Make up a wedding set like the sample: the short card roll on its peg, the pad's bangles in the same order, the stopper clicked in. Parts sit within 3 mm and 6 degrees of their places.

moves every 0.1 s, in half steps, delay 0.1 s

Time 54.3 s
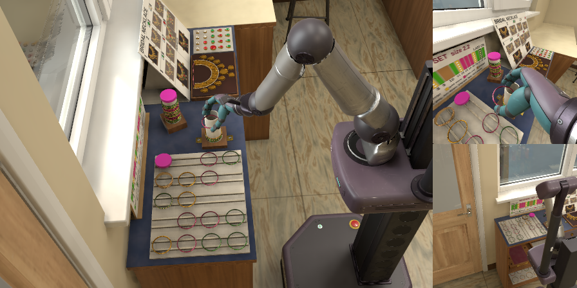C551 R482785506444582489472493596056t515509624i523579625m506581626r490540562l478540556e546668455

R504522540
hold
hold
R504500500
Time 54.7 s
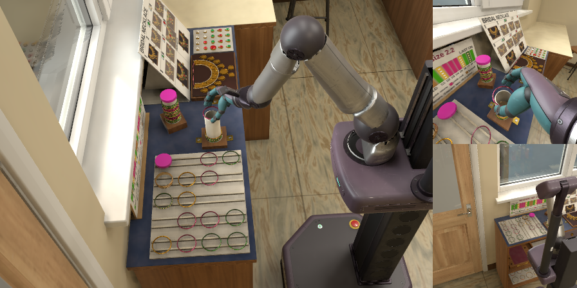C551 R482787515443582492477494597056t515509624i523579625m506581626r490540562l478540556e543670460

hold
R502502500
R502510500e486512495
R500522498e476520495
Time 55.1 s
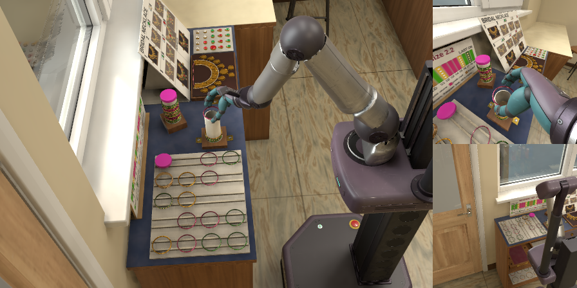C551 R483787515443582492477493597056t515509624i523579625m506581626r490540562l478540556e543671460

R502534498
R500540498
R502550500
R502560500
